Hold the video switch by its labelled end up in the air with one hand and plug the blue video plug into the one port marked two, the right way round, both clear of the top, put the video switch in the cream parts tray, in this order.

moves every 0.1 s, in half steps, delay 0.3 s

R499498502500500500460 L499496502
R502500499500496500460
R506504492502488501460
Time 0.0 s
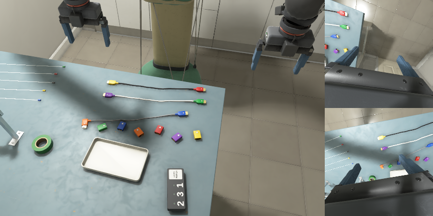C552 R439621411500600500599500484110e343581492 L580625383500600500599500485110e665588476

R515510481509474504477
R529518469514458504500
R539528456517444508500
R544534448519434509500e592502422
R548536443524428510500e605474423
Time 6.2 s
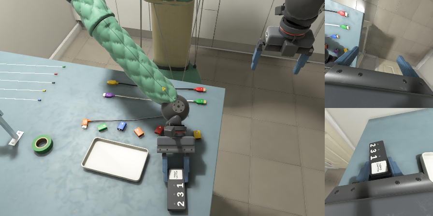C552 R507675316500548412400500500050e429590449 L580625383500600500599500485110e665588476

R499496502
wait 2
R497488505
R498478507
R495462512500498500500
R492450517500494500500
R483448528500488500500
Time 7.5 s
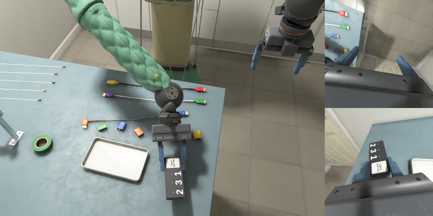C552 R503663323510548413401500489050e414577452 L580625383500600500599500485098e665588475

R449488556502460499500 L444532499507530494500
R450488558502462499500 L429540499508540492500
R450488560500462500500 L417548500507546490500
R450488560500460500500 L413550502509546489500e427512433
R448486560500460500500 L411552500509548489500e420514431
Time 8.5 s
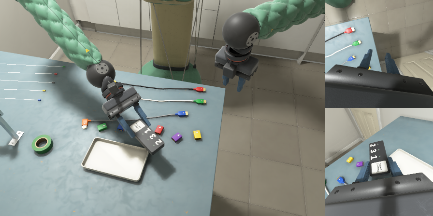C552 R477657354564548440432500427050e368571473 L547647382517598508569494428038e640593453

R470492533500478500500 L412552498509548489500
R481496522500488500500 L416548497508546492500
R491496513500494500500 L420546497508544492500e405518458
L435536498507536494500e416514466
L454524498503526495500
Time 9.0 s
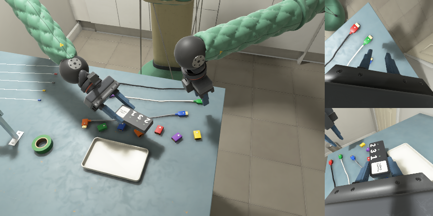C552 R469655364576548456450500413050e359569480 L526660381528596507535496407038e617597441

L473514501501516498500
L488506503
hold
hold
R501496502 L501496502500500500500
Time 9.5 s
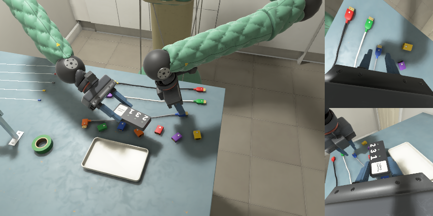C552 R468655365576548457451500413050e359569480 L512668380534594503510500401038e606599436

hold
hold
R502496501
R504496501 L503494503
R504498501
hold
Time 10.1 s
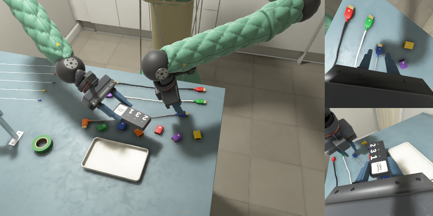C552 R468655365576548457451500413050e359569480 L512668380534594503510500401038e606599436

hold
R501496502
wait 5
L502502501
L504510501500502500500
L506522500
L509530502500502500500
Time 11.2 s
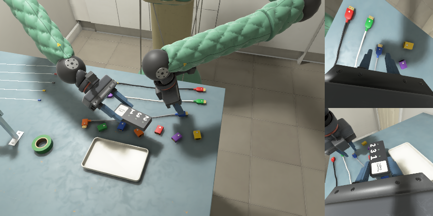C552 R469655365576548457451500413050e360569480 L513668380534594503510500401038e606599436

L507530502
L504522501
L502514501
hold
L501498502
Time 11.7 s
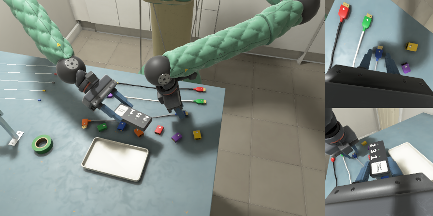C552 R469655365576548457451500413050e360569480 L514675380534594503509500400038e607603437

L501496502500502500462
hold
hold
hold
hold
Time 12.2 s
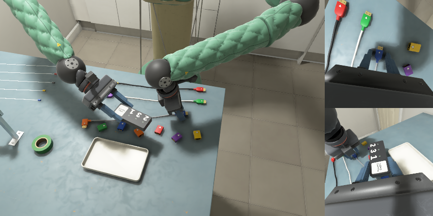C552 R469655365576548457451500413050e360569480 L514676380534594503508500400025e607603437

hold
L501490502
L501482502
L499470502500502500500e491490496
L499462502500506500500e488484495
R503496503 L498458501500512500500
L495462497500520500500
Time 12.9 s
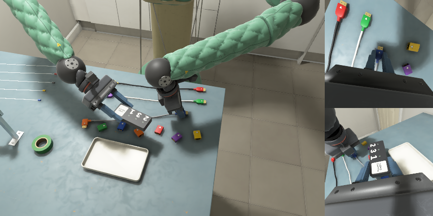C552 R469655365576548457451500413050e360569480 L514674380534594503508500400019e607601437

L493472496500528500500
R502496501 L493480496500534500500
R504496501 L493484496500536500500
L491484496500538500500
R503496503 L490484494498538501500e491490496
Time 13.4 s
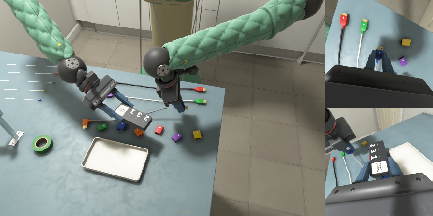C552 R469655365576548457451500413050e360569479 L513666379534594497491500400019e607596437

R503496503 L491484496498538501500e491490496
R503496503 L491484496500538500500e495496497
R503496503e511514489 L491486496501538502500e495498497
R505496503e518508484 L490484494501538502500
Re518508484 L490484494500538500500
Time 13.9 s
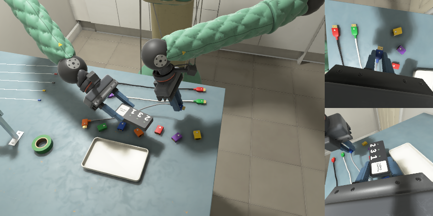C552 R470655365576548457451500413050e360569479 L510662377531594484454500411019e609593437

R504494501 L491482496500538500500
L489486497498538501500
R503496503 L489486497498536501500
R503496503 L489486497500538500500
L489488497500538500500
